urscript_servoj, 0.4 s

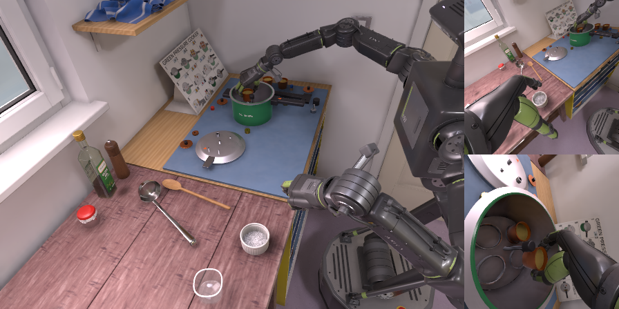R joints 104 49 -123 66 93 -33 -14, 662 -416 110, 18 -35 -92, 89 47 0, 48, tips 15 15 124, 23 78 125, 6 78 125, -10 43 56, -22 42 51. L joints 50 76 -17 100 110 -90 1, 404 351 281, -17 -30 -94, -86 50 -1, 96, tips 15 12 123, 23 -106 124, 6 -106 125, -10 -40 66, -21 -39 60. Torso joints 450. Base. Camera 474 849 877, 17 -72 -67, -98 -16 -7
servoj([1.8146, 0.8589, -2.1417, 1.1560, 1.6177, -0.5697, -0.2462]) # right
rq_move(128) # right
set_thumb([0.015, 0.015, 0.124]) # right
set_index([0.023, 0.078, 0.125]) # right
set_middle([0.006, 0.078, 0.125]) # right
set_ring([-0.010, 0.043, 0.056]) # right
set_little([-0.022, 0.042, 0.051]) # right
servoj([0.8811, 1.3235, -0.2887, 1.7514, 1.9179, -1.5725, 0.0259]) # left
rq_move(0) # left
set_thumb([0.015, 0.012, 0.123]) # left
set_index([0.023, -0.106, 0.124]) # left
set_middle([0.006, -0.106, 0.125]) # left
set_ring([-0.010, -0.040, 0.066]) # left
set_little([-0.021, -0.039, 0.060]) # left
set_torso([0.450])
set_base([0.000, 0.000, 0.0000])

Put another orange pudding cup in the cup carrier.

servoj([1.7297, 0.8461, -2.1393, 1.1342, 1.5759, -0.4949, -0.2121]) # right
rq_move(167) # right
set_thumb([0.015, 0.027, 0.122]) # right
set_index([0.023, 0.074, 0.125]) # right
set_middle([0.006, 0.072, 0.124]) # right
set_ring([-0.010, 0.043, 0.055]) # right
set_little([-0.021, 0.041, 0.051]) # right
servoj([0.8796, 1.3247, -0.2878, 1.7518, 1.9192, -1.5716, 0.0255]) # left
set_middle([0.005, -0.106, 0.125]) # left
set_base([0.000, 0.000, 0.0001])
